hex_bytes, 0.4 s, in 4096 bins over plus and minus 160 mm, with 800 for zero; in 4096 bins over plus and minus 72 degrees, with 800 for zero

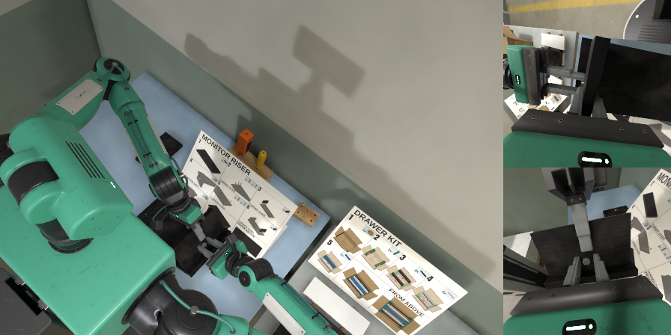R 21 1119 358, -63 57 53, 65 1 76, 25. L -4 1104 384, 44 82 -37, -63 57 52, 16. Base. Camera 1378, 12 86 49, 99 -14 0

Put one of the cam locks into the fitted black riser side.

7FE804764800800800C47800800800800800800FFF800800800
